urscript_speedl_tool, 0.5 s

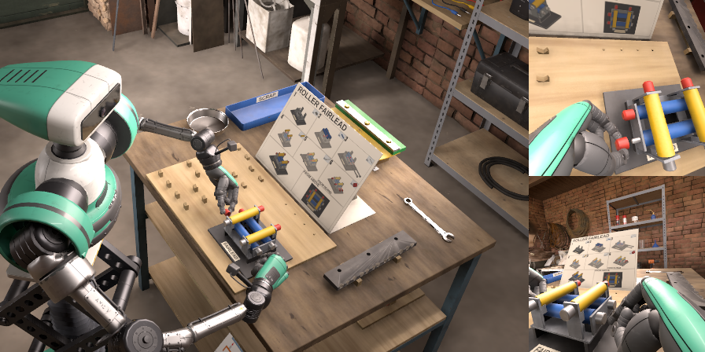R 108 1347 1189, -19 57 80, 76 -44 49, 0, tips 21 44 80, 17 48 124, 6 44 75, -10 40 66, -23 39 59. L -5 1345 1365, -1 60 -80, -67 -60 -44, 5, tips 16 -33 124, 15 -61 125, 6 -45 63, -10 -43 56, -22 -41 51. Base. Camera 1417, 5 66 75, 100 -8 0

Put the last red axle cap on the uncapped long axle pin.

speedl(in_tool([0.006, 0.002, 0.011, 0.00, -0.01, 0.03]), a=5) # right
rq_move(254) # right
set_thumb([0.000, 0.000, 0.000]) # right
set_index([0.000, 0.000, 0.000]) # right
set_middle([0.000, 0.000, 0.000]) # right
set_ring([0.000, 0.000, 0.000]) # right
set_little([0.000, 0.000, 0.000]) # right
speedl(in_tool([0.008, -0.001, 0.010, -0.04, 0.00, 0.05]), a=5) # left
rq_move(255) # left
set_thumb([0.000, 0.000, 0.000]) # left
set_index([0.000, 0.000, 0.000]) # left
set_middle([0.000, 0.000, 0.000]) # left
set_ring([0.000, 0.000, 0.000]) # left
set_little([0.000, 0.000, 0.000]) # left
set_base([0.000, 0.000, 0.000])
